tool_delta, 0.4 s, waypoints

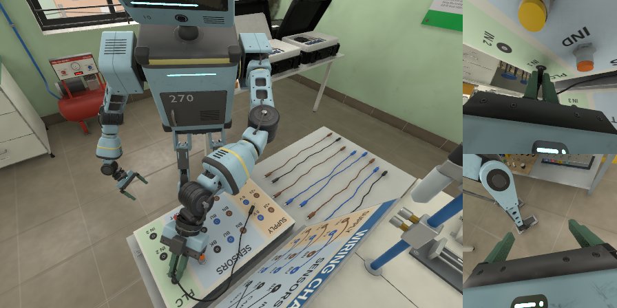R -512 1031 766, 66 73 -18, -31 5 -95, 110. L -127 609 189, -25 77 -59, 92 0 -39, 11. Base. Camera 1512, 2 69 73, 100 -3 0

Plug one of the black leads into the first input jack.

R500501500 L510500512500501500489 B500500500
